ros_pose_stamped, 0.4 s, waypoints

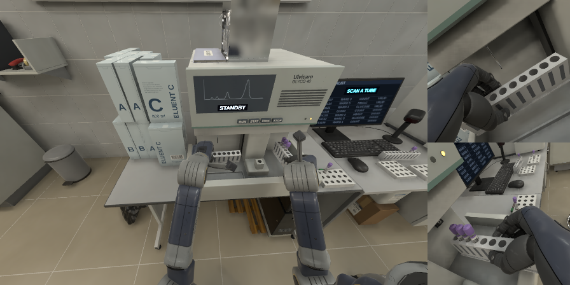R 508 -335 164, 79 5 -61, 4 -100 -4, 21, tips 14 29 124, 21 65 125, 4 65 124, -12 63 121, -28 64 109. L 560 -22 140, 44 -15 -88, -89 6 -45, 21, tips 15 -29 124, 21 -66 125, 5 -65 124, -12 -63 122, -27 -64 109. Camera 119 -7 574, 78 -5 -63, -7 -100 0
right_pose: {position: {x: 0.5079, y: -0.3353, z: 0.1637}, orientation: {x: -0.897, y: -0.009, z: -0.441, w: 0.025}}
right_gripper: {position: 0.0206}
right_thumb: {thumb_x: 0.0143, thumb_y: 0.0293, thumb_z: 0.1237}
right_index: {index_x: 0.0209, index_y: 0.0651, index_z: 0.1252}
right_middle: {middle_x: 0.0036, middle_y: 0.0647, middle_z: 0.1241}
right_ring: {ring_x: -0.0125, ring_y: 0.0634, ring_z: 0.1213}
right_little: {little_x: -0.0280, little_y: 0.0635, little_z: 0.1094}
left_pose: {position: {x: 0.5601, y: -0.0221, z: 0.1402}, orientation: {x: -0.652, y: 0.719, z: -0.211, w: 0.116}}
left_gripper: {position: 0.0213}
left_thumb: {thumb_x: 0.0155, thumb_y: -0.0287, thumb_z: 0.1242}
left_index: {index_x: 0.0211, index_y: -0.0656, index_z: 0.1254}
left_middle: {middle_x: 0.0046, middle_y: -0.0645, middle_z: 0.1243}
left_ring: {ring_x: -0.0122, ring_y: -0.0628, ring_z: 0.1218}
left_little: {little_x: -0.0271, little_y: -0.0641, little_z: 0.1087}

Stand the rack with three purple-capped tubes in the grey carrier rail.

right_pose: {position: {x: 0.4548, y: -0.3237, z: 0.1778}, orientation: {x: -0.861, y: -0.140, z: -0.486, w: 0.060}}
right_gripper: {position: 0.0061}
right_thumb: {thumb_x: 0.0146, thumb_y: 0.0527, thumb_z: 0.1155}
right_index: {index_x: 0.0206, index_y: 0.0505, index_z: 0.1204}
right_middle: {middle_x: 0.0039, middle_y: 0.0596, middle_z: 0.1223}
right_ring: {ring_x: -0.0123, ring_y: 0.0594, ring_z: 0.1205}
right_little: {little_x: -0.0278, little_y: 0.0639, little_z: 0.1093}
left_pose: {position: {x: 0.5301, y: 0.0544, z: 0.1781}, orientation: {x: -0.651, y: 0.721, z: -0.210, w: 0.114}}
left_gripper: {position: 0.0064}
left_thumb: {thumb_x: 0.0155, thumb_y: -0.0539, thumb_z: 0.1151}
left_index: {index_x: 0.0202, index_y: -0.0504, index_z: 0.1201}
left_middle: {middle_x: 0.0048, middle_y: -0.0589, middle_z: 0.1224}
left_ring: {ring_x: -0.0125, ring_y: -0.0598, ring_z: 0.1208}
left_little: {little_x: -0.0267, little_y: -0.0632, little_z: 0.1085}
